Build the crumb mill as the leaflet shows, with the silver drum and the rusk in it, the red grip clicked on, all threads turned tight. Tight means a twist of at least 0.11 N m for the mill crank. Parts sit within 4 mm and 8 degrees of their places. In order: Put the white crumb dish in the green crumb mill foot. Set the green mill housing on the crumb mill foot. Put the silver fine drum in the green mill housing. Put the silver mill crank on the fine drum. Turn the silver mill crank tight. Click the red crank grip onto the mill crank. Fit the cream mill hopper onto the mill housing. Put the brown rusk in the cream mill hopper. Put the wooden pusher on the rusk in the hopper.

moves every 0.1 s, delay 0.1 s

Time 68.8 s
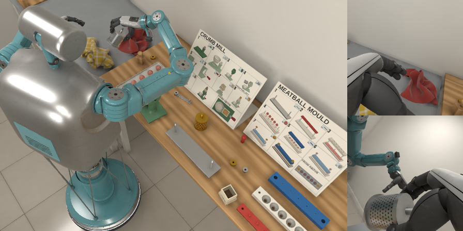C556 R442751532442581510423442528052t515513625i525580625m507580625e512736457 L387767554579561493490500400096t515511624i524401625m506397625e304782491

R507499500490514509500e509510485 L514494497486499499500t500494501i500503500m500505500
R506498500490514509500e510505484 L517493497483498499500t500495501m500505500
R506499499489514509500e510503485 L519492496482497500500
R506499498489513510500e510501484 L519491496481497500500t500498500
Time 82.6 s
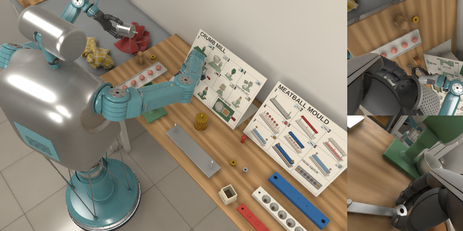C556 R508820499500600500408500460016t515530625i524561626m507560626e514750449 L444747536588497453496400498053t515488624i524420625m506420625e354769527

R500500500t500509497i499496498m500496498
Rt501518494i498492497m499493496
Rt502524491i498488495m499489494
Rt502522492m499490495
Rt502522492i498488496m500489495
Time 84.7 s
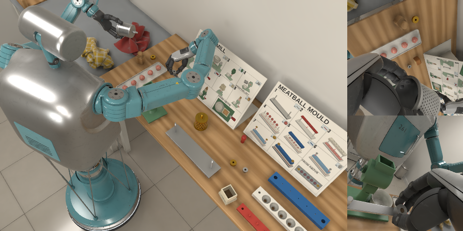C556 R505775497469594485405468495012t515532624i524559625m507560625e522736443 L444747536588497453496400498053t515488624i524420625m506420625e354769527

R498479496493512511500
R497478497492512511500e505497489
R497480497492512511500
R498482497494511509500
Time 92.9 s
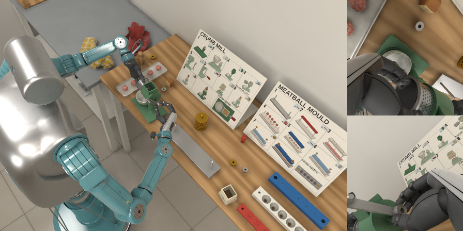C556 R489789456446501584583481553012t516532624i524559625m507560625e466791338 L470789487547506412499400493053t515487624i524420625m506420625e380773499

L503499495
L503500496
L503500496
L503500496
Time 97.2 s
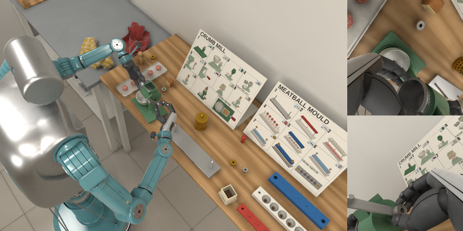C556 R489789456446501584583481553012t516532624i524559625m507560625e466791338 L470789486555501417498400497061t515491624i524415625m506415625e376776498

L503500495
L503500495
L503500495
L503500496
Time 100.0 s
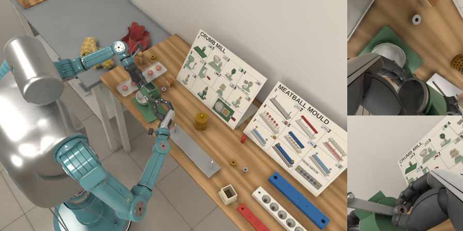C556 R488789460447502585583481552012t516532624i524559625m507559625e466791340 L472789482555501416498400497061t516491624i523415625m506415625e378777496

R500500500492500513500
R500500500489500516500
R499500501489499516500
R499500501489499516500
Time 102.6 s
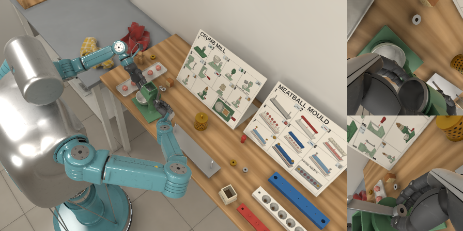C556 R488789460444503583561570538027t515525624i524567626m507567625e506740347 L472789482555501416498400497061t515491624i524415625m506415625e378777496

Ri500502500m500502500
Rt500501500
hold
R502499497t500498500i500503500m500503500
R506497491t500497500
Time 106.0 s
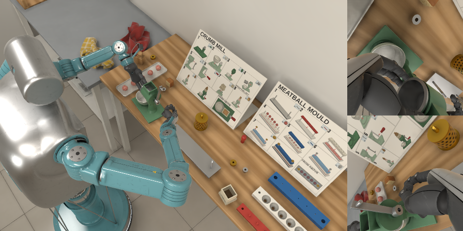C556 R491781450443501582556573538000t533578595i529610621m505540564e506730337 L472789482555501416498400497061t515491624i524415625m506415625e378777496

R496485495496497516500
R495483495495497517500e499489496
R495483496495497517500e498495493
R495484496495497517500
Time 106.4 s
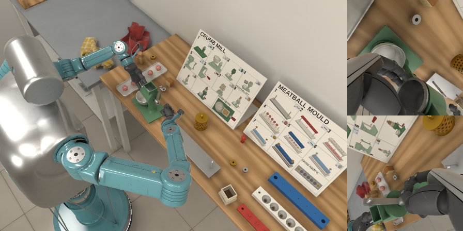C556 R489774448441493580536587534000t532578594i529610621m505540564e506726335 L472789482555501416498400497061t515491624i524415625m506415625e378777496

R496484495495497518500
R495483495496497518500e498502493
R495482496496497518500e498505493
R495483496495498518500e499503496
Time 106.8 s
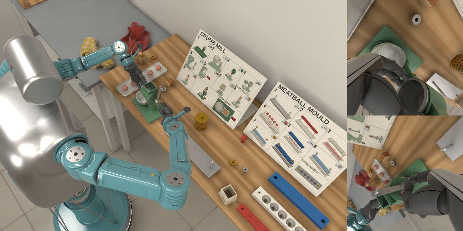C556 R487767446441483579511595529000t532578594i529610621m505540564e505727332 L472789482555501416498400497061t515491624i524415625m506415625e378776496

R494484498495498516500e499503497
R489488507497498512500e502504507
R486493517499498507500e504507514
R485497521e505508518
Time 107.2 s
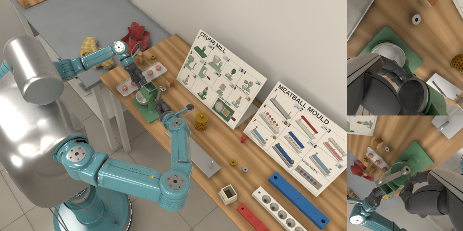C556 R483761448442477578494597524000t532578594i529610621m505540564e506728335 L472789482555501416498400497061t515491624i524415625m506415625e378777496

R488499519500500501500e504505517
R492500511e502504510
hold
hold
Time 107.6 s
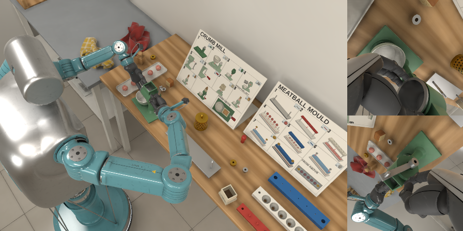C556 R480761453443476578493597524000t532578594i529610621m505540564e506730339 L472789482555501416498400497061t515491624i524415625m506415625e378777496

hold
R506499503
R512498507500500499500e501505507
R519499512e501512510
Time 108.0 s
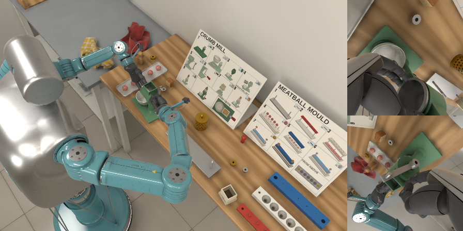C556 R482761455442476578493597524000t532578594i529610621m505540564e507731340 L472789482555501416498400497061t515491624i524415625m506415625e378777496

R524503516e501516515
R527513518e500521520
R527524518e499524522
R520535514e496528519
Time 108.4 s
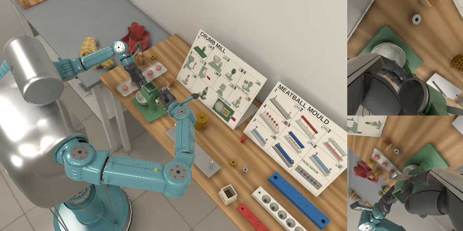C556 R492766462442477578493597524000t532578594i528609622m505540564e507739348 L472789482555501417498400497061t515491624i524415625m506415625e378777496

R510540507e494530512
R493537496
R480529487
R474515483
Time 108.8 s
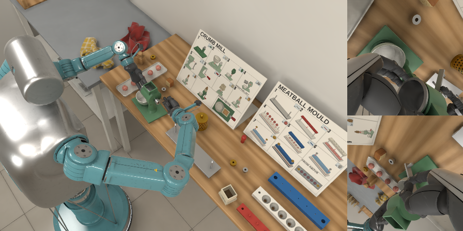C556 R491780461442476578493597524000t532578594i529609622m505540564e504749348 L472789482555501416498400497061t515491624i524415625m506415625e378777496

R473505482
R473500483
R474498483
R472491482
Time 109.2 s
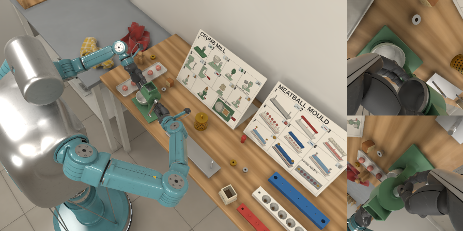C556 R480781454443477578494597524000t532578594i529611621m505540564e503748340 L472789482555501416498400497061t515491624i524415625m506415625e378777496

R473481483i499499500
R485468490
R499460500
R514462509e506478506
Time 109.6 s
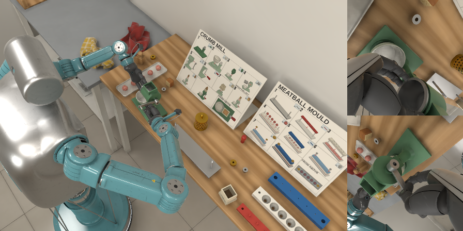C556 R474770450443477579494597524000t532578594i529611621m505540564e504740335 L472789482555501416498400497061t515491624i524415625m506415625e378777496

R524469516e506485513
R532481522i500498501
R536494524
R535510523
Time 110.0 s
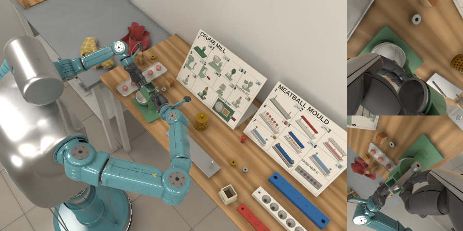C556 R486761458442477578493597524000t532578594i528609622m505540564e506738342 L472789482555501416498400497061t515491624i524415625m506415625e378777496

R530523520
R520535514
R509540507i501501500
R493537496
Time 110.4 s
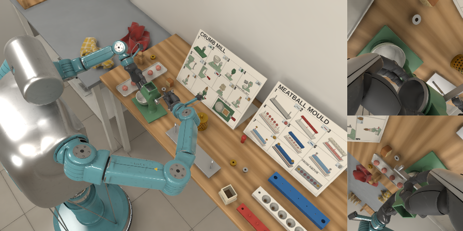C556 R494774464442476578493597524000t532578594i528609622m505540564e505746351 L472789482555501416498400497061t515491624i524415625m506415625e378777496

R480529487
R473516482
R473506482i499501499e499495481
R474500483e500492483 Lt501483498i498509500m501507499
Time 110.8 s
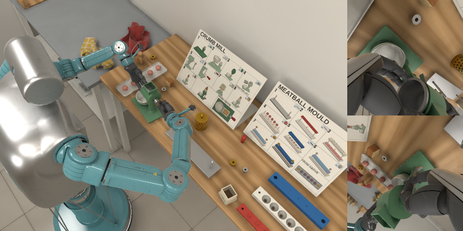C556 R485782458443477578494597524000t532578594i530610621m505540564e504749344 L472789482555501416498400497061t515491624i524415625m506415625e378777496

R474498484
R472491482
R474480483
R485468490i499499501
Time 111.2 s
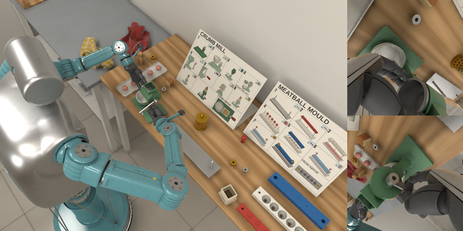C556 R474778451443477579494597524000t532578594i529611620m505540564e504744337 L472789482555501416498400497061t516491624i523415625m506415625e378777496

R499461499i499498501
R514462509
R524468516i500497501
R532481522
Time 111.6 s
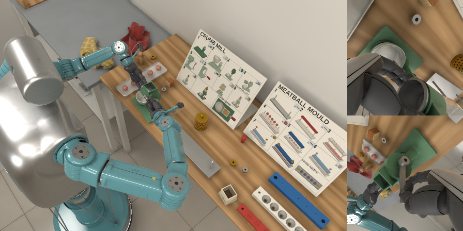C556 R478763453442477578494597524000t532578594i528610621m505540564e505737338 L472789482555501416498400497061t516491624i523414625m506415625e378777496

R536494524
R534510523i501499501e503508526
R530523520
R520535514i501501500
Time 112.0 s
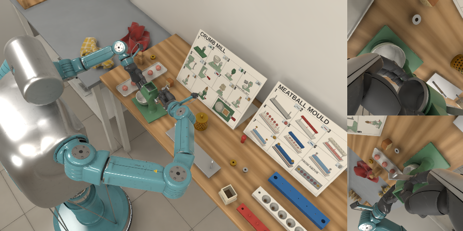C556 R492765463442477578493597524000t532578594i528608622m505540564e506740348 L472789482555501417498400497061t516491624i523415625m506415625e378777496

R509540507
R493537496
R480529487i500501499
R474516483i500502499
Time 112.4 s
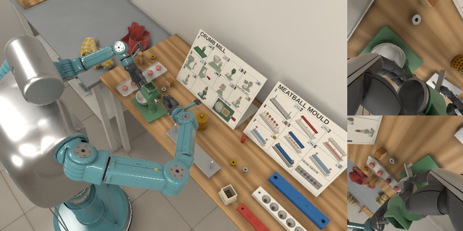C556 R490780462442476578493597524000t532578594i529609622m505540564e504749349 L472789482555501416498400497061t516491624i523415625m506415625e378777496

R473506482i499501499
R473500483
R474499483
R474497484
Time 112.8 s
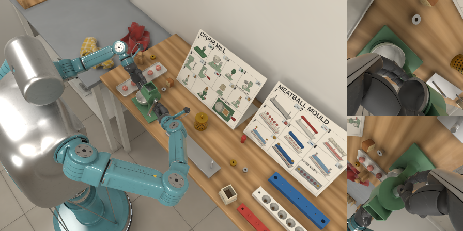C556 R479781455443477578494597524000t532578594i529610621m505540564e503748341 L472789482555501416498400497061t516491624i523415625m506415625e378777496

R476494485e500489487
R484490489i500499501
R491488494
R496488498
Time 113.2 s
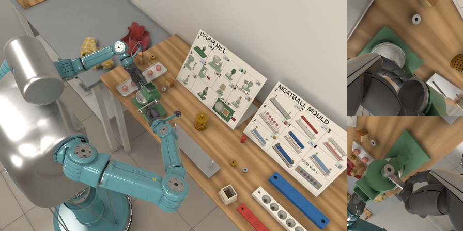C556 R472778450443477579494597524000t532578594i529611621m505540564e504744337 L472789482555501416498400497061t516491624i523415625m506415625e378777496

R498488499
R499491500 Lt500483499i500509500
R500495500i499498501
R500498500
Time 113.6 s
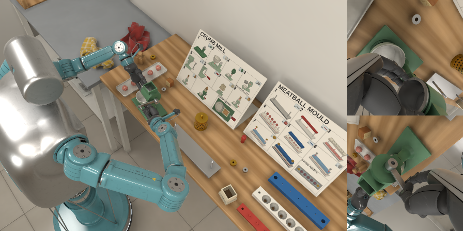C556 R472774450442477578494597524000t532578594i529610621m505540564e504742336 L472789482555501416498400497061t516491624i524415626m506415625e378777496

hold
Ri500499500
hold
hold
R500499500i500499500
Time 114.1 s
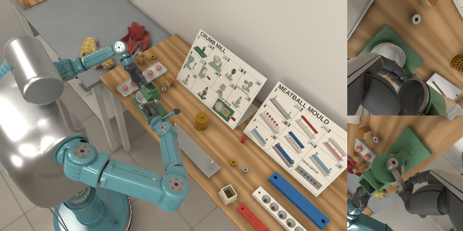C556 R472774450442477578494597524000t532578594i528610621m505540564e504742336 L472789482555501416498400497061t515491624i524415626m507415625e378777496

R500496500
R500494500499500501500
R500494500i501498501
R500494501500500500500
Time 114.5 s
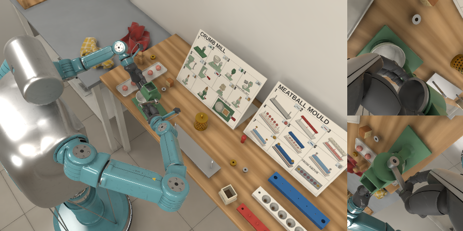C556 R472772450443477579493597523000t532578594i529610621m505540564e504740336 L472789482555501416498400497061t515491624i524415626m507415625e378777496

R501494501
R501494501
R501494501
R501494501
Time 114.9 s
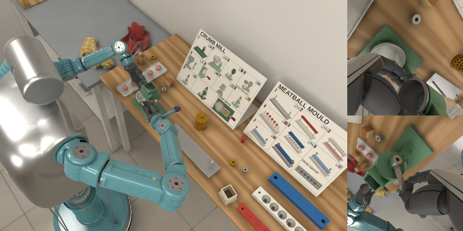C556 R472770450443477579493597523000t532578594i529610621m505540564e504739336 L472789482555501416498400497061t516491624i524415626m507415625e378777496

R502494501
R502494502i499498500
R502494502
R502494502i500497501
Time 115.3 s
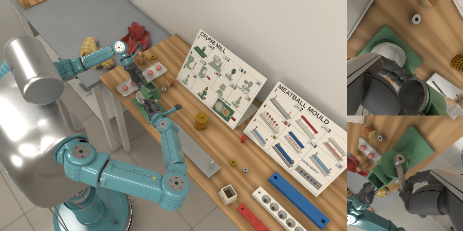C556 R473768451442477578493597523000t532578594i528611620m505540564e505738336 L472789482555501416498400498061t516491624i524415626m507415625e378777496

R503494502
R503494502
R503494502i500495502
R503494502i500494502
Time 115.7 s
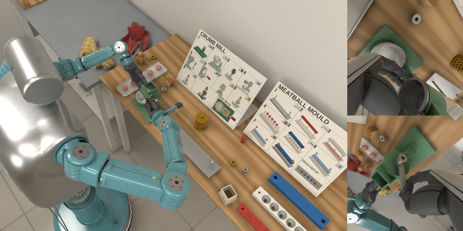C556 R474766451442477578493597523000t532578594i528612620m505540564e505737337 L472789482555501416498400498061t516491624i524415626m506415625e378777496

R503495503
R504495503i501493503
R504495503
R504495503i502493503
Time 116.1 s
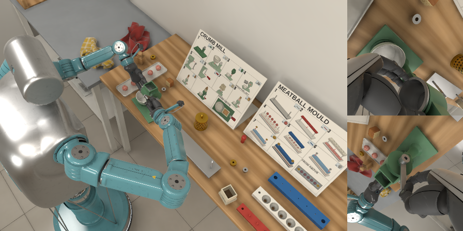C556 R475764452442477578493597523000t532578594i528611621m505540564e505737337 L472789482555501416498400498061t517491624i524414626m506415625e378777496

R504495503
R499501499500500500500i502493502 L500500500500500500500t498483498i500509500m499507500
hold
hold
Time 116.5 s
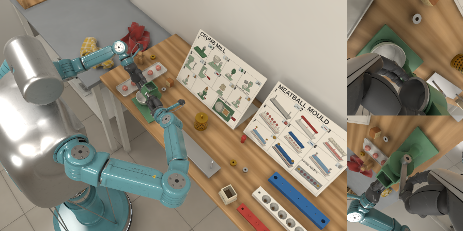C556 R476764452443477579492597523000t532578594i529608622m505540564e505737337 L472789482555500416498400499061t516490624i524414626m505415626e378777496

hold
Ri501497501
hold
R500499500501500499500i501498501 Lt497483498
R501498501
R502497502502501499500i500498500
R503496502i500498500
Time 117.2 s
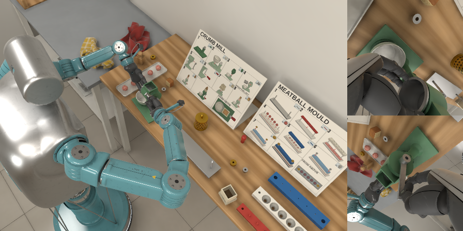C556 R476764452442477578493597523000t532578594i529609622m505540564e505737337 L472789482555500417498400498061t516490624i524414626m505415626e378777496

R504496502
R505496503i502497501
R505496503
Ri503496502
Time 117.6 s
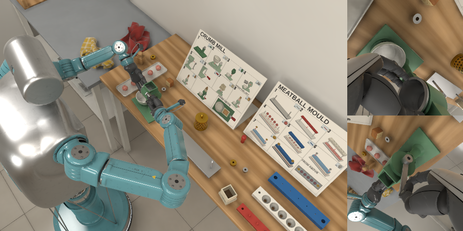C556 R477762453443476578493597524000t532578594i527611621m505540564e505737338 L472789482555500417499400499061t516490624i524414626m505415626e378777496

Ri504496502
Ri504495502
hold
Ri505495501
R500502500 Lt497484498m502507498
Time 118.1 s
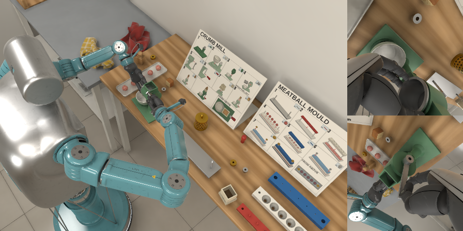C556 R477762453443476578493597524000t532578594i527611621m505540564e505736338 L472789482555500416499400499061t516490624i524414626m504415626e378777496

R496506498i505495501 Lt497485499i499509500m501506499
R496506498 Lt498493500i500504500m501503500
R498503499500500498500 Lt501500500i500499500m499500500
Ri501497501 Lt501501500m500499500
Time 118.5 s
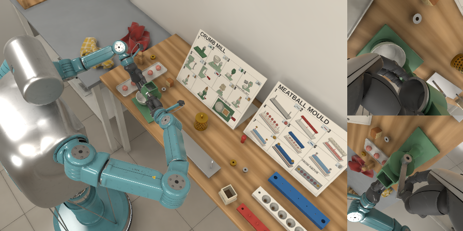C556 R476764452443476579493597524000t532578594i531607622m505540564e505737337 L472789482555500416498400498062t515491624i525414626m505415626e378777496

Ri501498501 Lt500501500i500498500m500498500
Lt500502500i500498500m500497500
Ri501500500 Lt500503500i500496500m500496500
Ri498503499 Lt499510500i500490500m501491500
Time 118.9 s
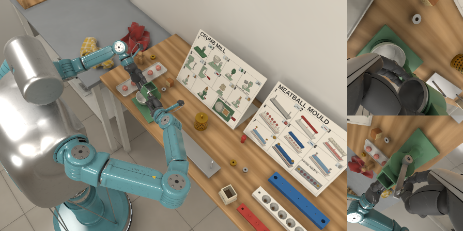C556 R476764452442477579495597524000t532578594i532605623m505540564e505737337 L472789482555501416498400498067t516493624i525411626m504412626e378777496

Ri497504499 Li499492500
Li499496499m502495499
Li499501500
Li500501500
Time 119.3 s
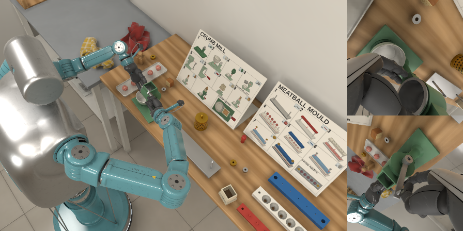C556 R476764452442477578495597524000t532578594i529609622m505540564e505737337 L472789482555501416498400498084t515503624i524404626m506404625e378777496

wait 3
L495500507
L489500517
R500500500 L485500523
L486499522
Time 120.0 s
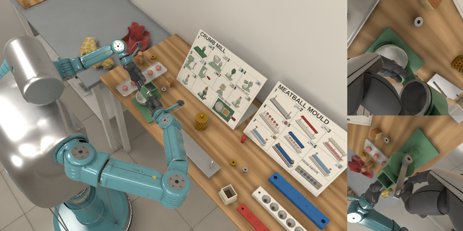C556 R476764452442477578495597524000t532578594i529609622m505540564e505737337 L469789486555501417498400498084t515503624i524404626m506404625e375776498

R503497502 L491499515
R508494505 L496500506
R515491509 L499500501
R521490513
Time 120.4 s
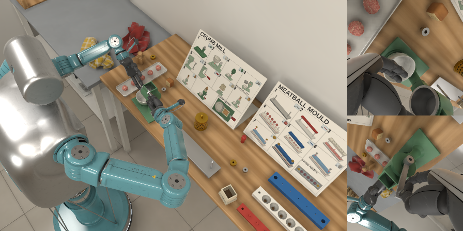C556 R478762454442477578495597524000t532578594i529609622m505540564e506736339 L466789491555501416498400498084t515503624i524404626m506404625e374775499

R527496518
R532505522
R531518521
R525529517
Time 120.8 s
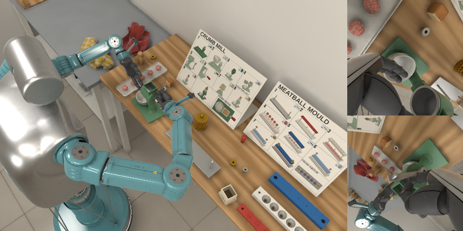C556 R489762461442477578494597524000t532578594i529609622m505540564e506740348 L466789491555501417498400498084t515503624i524404626m506404625e374775500

R516531511
R508526505e497513509
R502519501e498507504
R500515500e498505501
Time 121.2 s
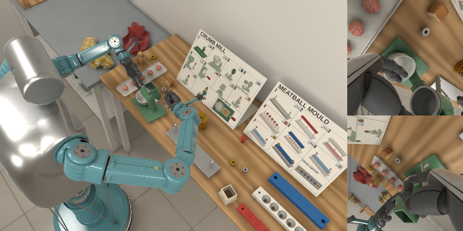C556 R495774465442477578494597524000t532578594i529609622m505540564e505746352 L466789491555501416498400498084t515503624i524404626m506404625e374775500

R498512499
R498510499
R501503497
R506494494
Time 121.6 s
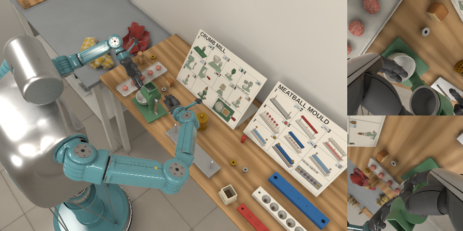C556 R494778465442477578494597524000t532578594i529609622m505540564e505748352 L466789491555501416498400498084t515503624i524404626m506404625e374775499

R512490485
R518492476
R516488476
R511479484
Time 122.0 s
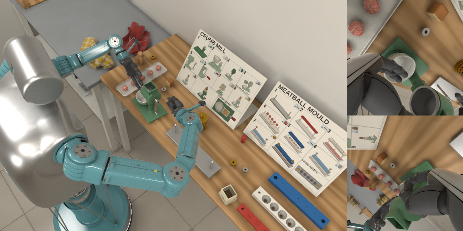C556 R500775458443477579495597524000t532578594i529609622m505540564e505745346 L466789491555500416498400498084t515503624i524404626m506404625e374775499

R505476492
R503480496
R501488498
R501494500
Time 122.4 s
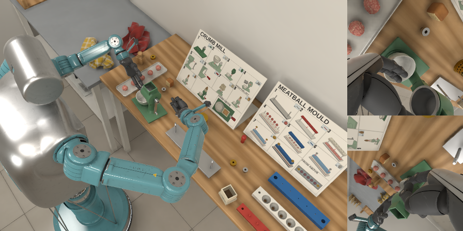C556 R502766455442477579495597524000t532578594i529609622m505540564e505742343 L466789491555500416498400498084t515503624i524404626m506404625e374775499

hold
hold
hold
hold
Rt500490511i499500500m500499507
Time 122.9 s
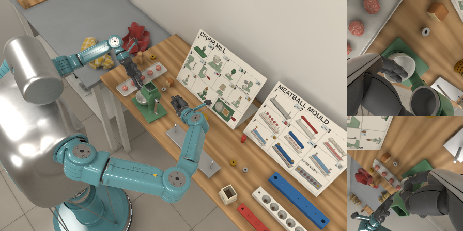C556 R502766455442477578495597524000t532578594i529609622m505540564e505742343 L466789491555501416498400498084t515503624i524404626m506404625e374775499

Rt496469526i497498502m500504532
Rt490433530i495495503m500527553
Rt486425517i496496502m501559550
Rt487447504m501555528
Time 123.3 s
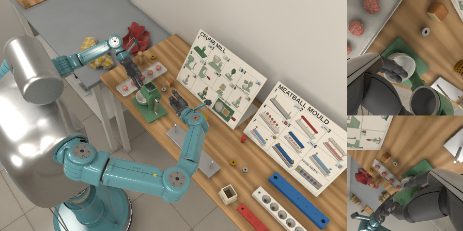C556 R502766455442477578495597524052t524518627i525606624m505566619e505742343 L466789491555501416498400498084t515503624i524404626m506404625e374775499

Rt491470496m501534506
Rt496487497m500518499
hold
hold
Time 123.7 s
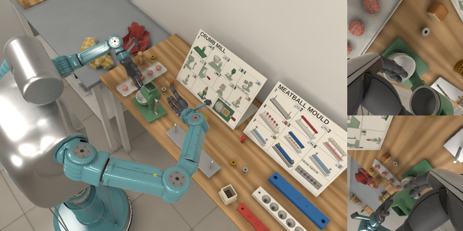C556 R502766455442477578495597524096t516489623i524605624m506605625e505742343 L466789491555501416498400498084t515503624i524404626m506404625e374775499

R507503497499500497500t500504501i500497501m500498500 L500488500
R515505494497500492500t500510501i500489501m500491500 L500474500t500497500i500502500m500503500
R524508492495499487500t500515501i500485501m500487500e503488502 L500459500t500495500i500504500m500505500
R529509491494498484500t499512500i500488500m500487500 L501453499502501499500t500495500i500504500m500505500
